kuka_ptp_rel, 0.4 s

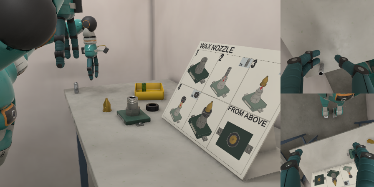R joints 139 57 -52 107 127 -115 4, 361 -89 259, 0 0 -100, 0 100 0, 126, tips 0 -75 146, 12 74 147, -12 74 147. L joints 142 126 -98 112 103 -102 99, 357 502 93, 0 0 -100, -12 -99 -1, 37, tips 0 28 146, 12 -26 147, -12 -26 147. Torso joints 348. Base. Camera 491 -750 342, 7 96 -27, 100 -8 -2

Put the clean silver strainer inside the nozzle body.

R: PTP_REL {A1 0.12, A2 -0.06, A3 0.02, A4 -0.23, A5 -0.01, A6 -0.14, A7 -0.08}
L: PTP_REL {A1 -13.22, A2 12.98, A3 11.06, A4 7.33, A5 3.08, A6 1.63, A7 -5.85}
L: GRIP(37.1)
SET_torso({t1 -1.0})
